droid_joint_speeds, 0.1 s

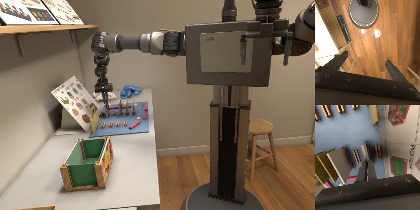R joints 112 74 100 77 60 12 -91, -4 -787 107, 0 0 -100, 46 -89 0, 5. L joints 140 26 -99 130 -69 43 -162, 356 150 439, 0 0 -100, 0 100 0, 110. Torso joints 767. Base. Camera 1134 149 576, -84 -41 -34, -41 91 -8

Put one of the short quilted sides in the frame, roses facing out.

[0.04, -0.10, -0.32, 0.07, 0.28, -0.04, 0.06, 1.00, 0.00, 0.01, -0.01, 0.00, 0.00, 0.00, -0.01, 0.00, 0.000, 0.000, 0.000, 0.00]
